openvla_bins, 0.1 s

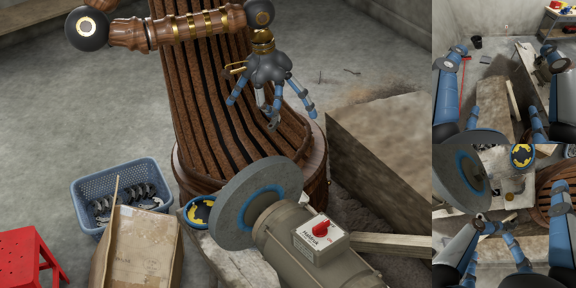R 153 -96 1713, 17 80 57, 46 -58 67, 9, tips 0 -15 178, 130 0 171, -5 13 177, -115 0 177. L 657 -574 1647, 29 90 -34, -60 -11 -79, 195, tips 0 110 179, 110 0 179, 0 -110 179, -110 0 179. Base. Camera 1419, -12 -76 -64

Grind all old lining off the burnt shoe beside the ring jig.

136 133 128 133 136 148 0 128 128 128 128 128 128 128 128 128 128 128 128 128 128 128 128 128 128 255 128 128 128 128 128 128 128 128 128 128 128 128 128 128 128
